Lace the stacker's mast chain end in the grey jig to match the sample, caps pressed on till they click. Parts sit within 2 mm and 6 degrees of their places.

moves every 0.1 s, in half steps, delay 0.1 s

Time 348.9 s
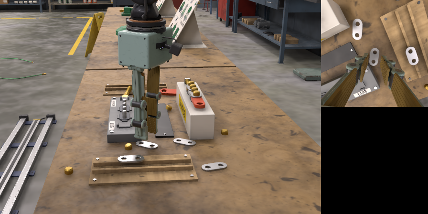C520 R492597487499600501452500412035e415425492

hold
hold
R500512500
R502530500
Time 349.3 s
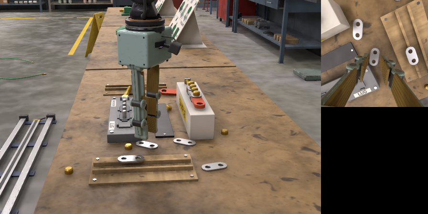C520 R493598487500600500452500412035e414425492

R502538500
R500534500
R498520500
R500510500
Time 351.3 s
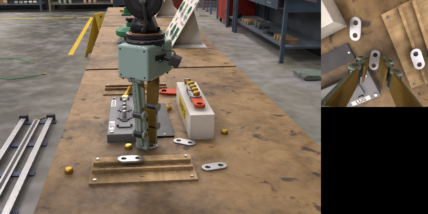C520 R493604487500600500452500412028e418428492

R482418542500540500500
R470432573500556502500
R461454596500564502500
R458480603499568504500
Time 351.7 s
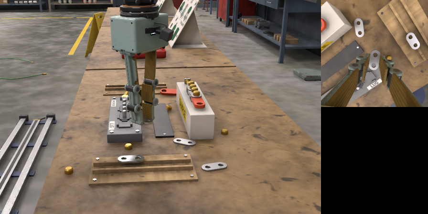C520 R489589495501600500431501427028e408418498

R458488603501566504500
R456498605504564502500
R456504607504560502500
R465518584502546500500
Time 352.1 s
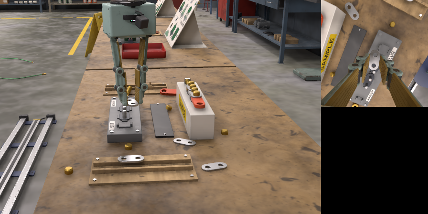C520 R480586517500600499405500468028e403413511

R481532550502526500500
R491528519504512502500
R498512504
R500500500504500501500
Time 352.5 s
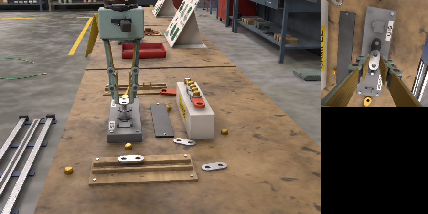C520 R475591530500600498400500491028e403414519

hold
hold
hold
R502504500
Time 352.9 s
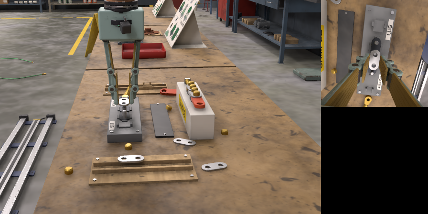C520 R475591530500600500400500492028e403414518

R502508498
R502510498
R500510500
R500512500
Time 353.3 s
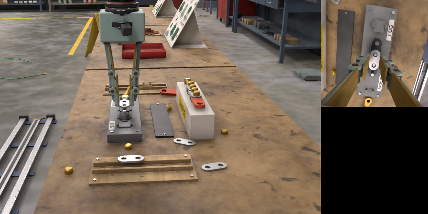C520 R476593529500600500400500491028e404415518

R498512500498498498500
R498512500
R500510500
R500512500
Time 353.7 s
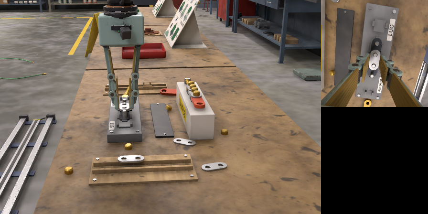C520 R475595530501600499400501491028e405416519

R500512500
R500512500
R500512500
R500508500
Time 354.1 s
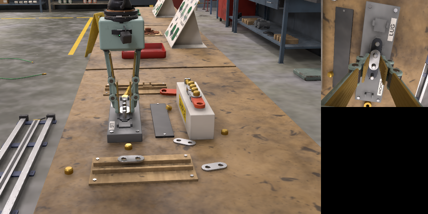C520 R475598530500600499400500491028e406417519

R500506500
hold
hold
R500500500
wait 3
R500500500500500500510
R500500500500500500507
hold
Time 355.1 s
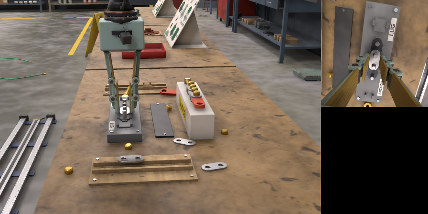C520 R475598530501600499400501491028e407418519

hold
R500496500
R500482500
R505466493500504500500
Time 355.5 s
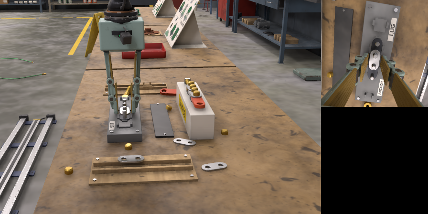C520 R475598530501600499400500491036e407417519

R524454469500516500500
R548454440500528502500
R567470416502538502500
R577486405502546500500
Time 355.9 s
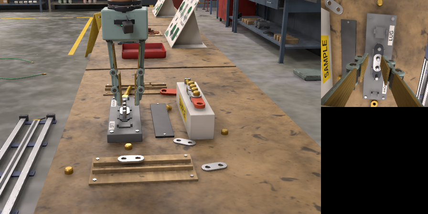C520 R480589523501600499400501501036e404414514

R580500397500554500500
R580504397498558500500
R582504398498562498500
R582504398498562498500
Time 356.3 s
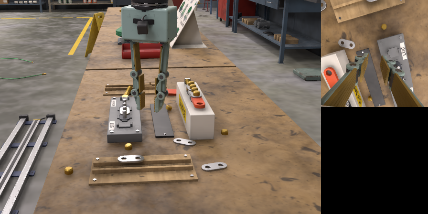C520 R496587503499600501407498538036e412421502

R580504397496562498500
R582506398497562496500
R582508400497560496500
R582510400497554496500
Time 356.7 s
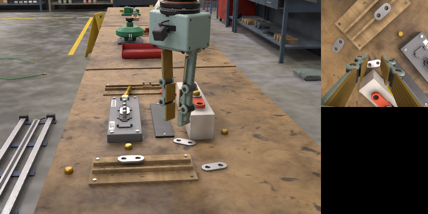C520 R513588482498600501433498575036e420432489

R579520401497546496500
R570530412497540496500
R546544443499528496500
R521548475499516496500
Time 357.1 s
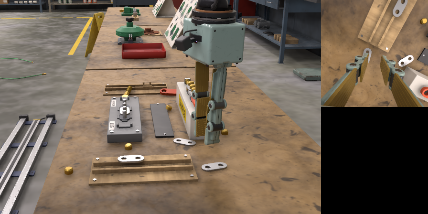C520 R529591462498600501463498593036e429447478

R507532493497506496500
hold
hold
hold
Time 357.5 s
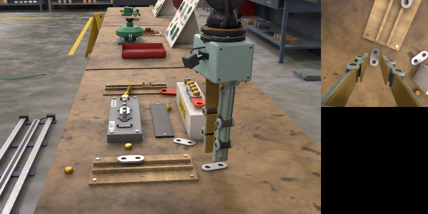C520 R532598458499600501470499595036e432453475

R500520502
R500536502
R500540502
R502528500
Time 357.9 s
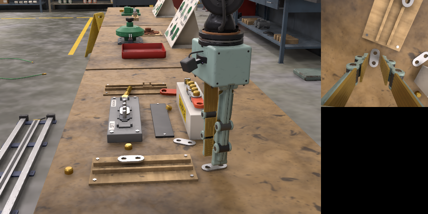C520 R531601458499600500470500595036e433454476

R500514500
R500508500
hold
R500502500500500500481
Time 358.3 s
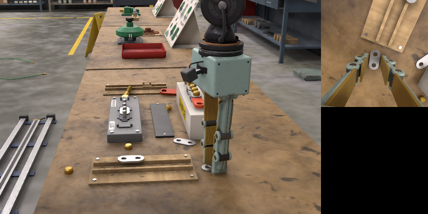C520 R532605458500600500470500595036e434456475

hold
hold
hold
hold
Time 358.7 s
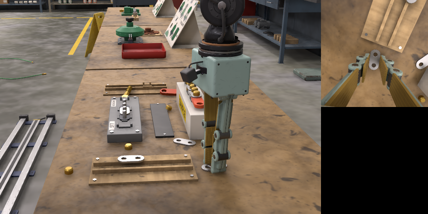C520 R532605458500600500470500595028e434456475

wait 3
R500480500
R498458504500496500500
R486428518500486500500
R469418540500474500500
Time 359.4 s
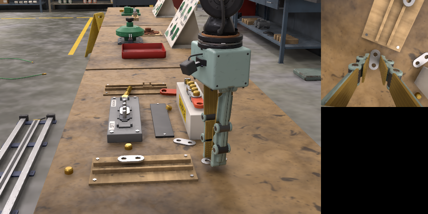C520 R531599459500600500468500595028e433454476

R445430567500462502500
R428454589500454502500
R420478603499448504500
R416484606499444504500
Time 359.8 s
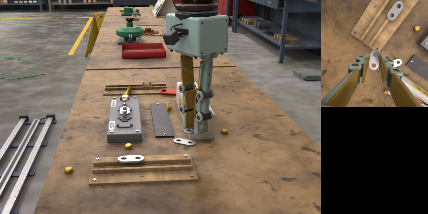C520 R519587474502600499442502581028e423436484

R418490604501440506500
R416492604501438506500
R418492604503438506500
R416492606501440504500
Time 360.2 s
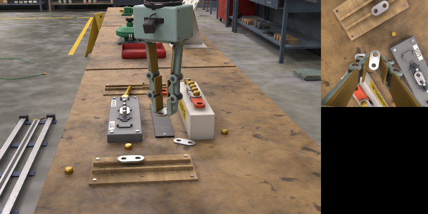C520 R502585496502600499413502549028e413423497

R418492604501442504500
R418496604501446504500
R418504602503452506500
R425516597503460506500
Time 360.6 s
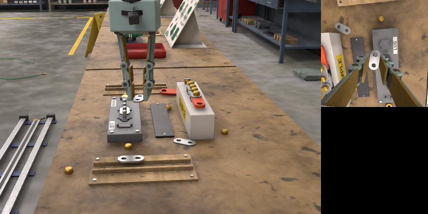C520 R484584518502600498401502510028e404413510

R449532566503472504500
R476544531504484502500
R493534507
R500514502504498502500
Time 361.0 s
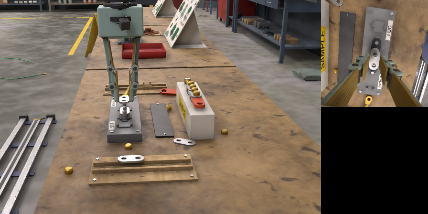C520 R475590530501600499400500492028e401412519

hold
hold
hold
hold
R500502498500500498500
